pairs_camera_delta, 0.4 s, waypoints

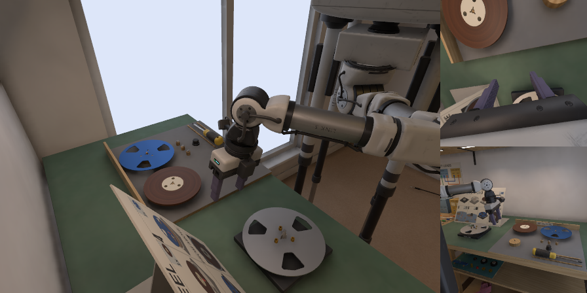R 18 104 625, -18 80 57, 79 -23 57, 67. Camera 520, -1 -84 -55

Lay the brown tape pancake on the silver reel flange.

position x=-91 y=-29 z=+44 rotation rx=+8.2 ry=-24.6 rz=-6.3
